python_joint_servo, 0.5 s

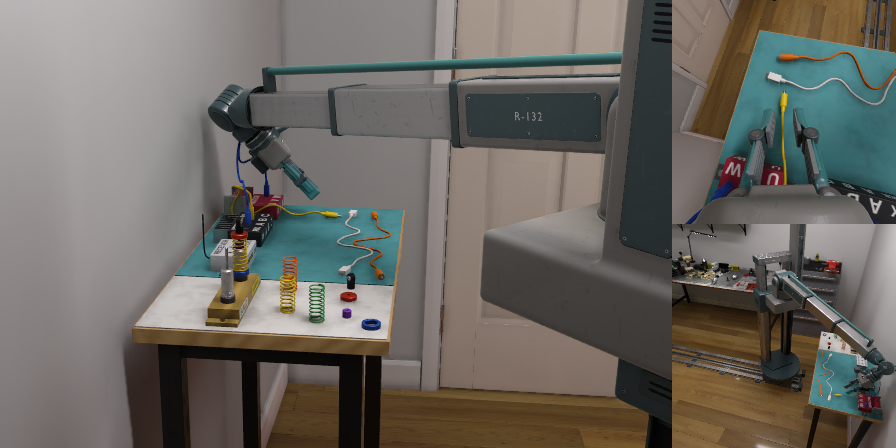R joints -5 82 251 216 -36 -106 -59, 893 -60 65, -32 -60 -74, -88 48 0, 24. Torso joints 707. Base. Camera -562 971 550, 76 -57 -30, -60 -80 1
arm.servo_j([-0.083, 1.440, 0.251, 0.216, -0.630, -1.843, -1.038])
arm.gripper.move(0.024)
torso.move(0.707)
base.move(0.000, 0.000, 0.000)

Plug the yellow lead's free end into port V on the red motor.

arm.servo_j([-0.079, 1.425, 0.251, 0.216, -0.634, -1.832, -1.034])
